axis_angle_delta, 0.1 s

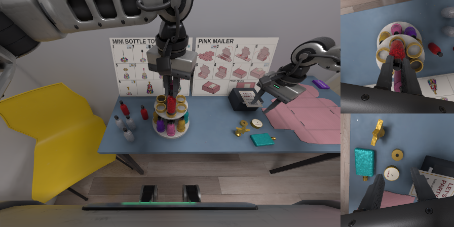R 418 -368 142, 0 0 -100, 89 45 0, 46. L 383 -4 247, 0 0 -100, 39 92 0, 15. Base. Head 0 53. Camera 114 0 489, 61 0 -80, 0 -100 0

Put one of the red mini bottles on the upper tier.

right position: 0.0 0.0 0.0
left position: 0.0 0.0 -0.3; rotation: 1.00 -0.02 0.04 0.3; gripper: 0.9
base: 0.0 0.0 0.0
